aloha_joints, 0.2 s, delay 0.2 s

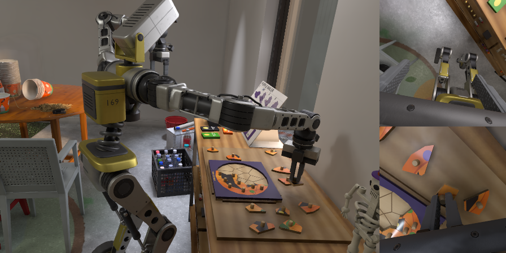R joints 93 83 -103 76 -87 80 -24, 386 -570 79, 0 0 -100, 29 -96 0, 11. L joints -15 136 47 126 -41 81 -122, 287 184 310, 0 0 -100, 0 -100 0, 110. Torso joints 381. Base. Camera -435 -988 549, 59 73 -34, 79 -61 6
[-0.270, 2.369, 0.825, 2.195, -0.719, 1.421, -2.137, 1.00, 1.628, 1.450, -1.798, 1.332, -1.525, 1.404, -0.417, 0.10, 0.381, 0.000, 0.000, 0.000]

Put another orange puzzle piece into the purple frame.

[-0.270, 2.369, 0.825, 2.195, -0.719, 1.421, -2.137, 1.00, 1.598, 1.586, -1.751, 1.658, -1.585, 1.414, 0.557, 0.00, 0.381, 0.000, 0.000, 0.000]
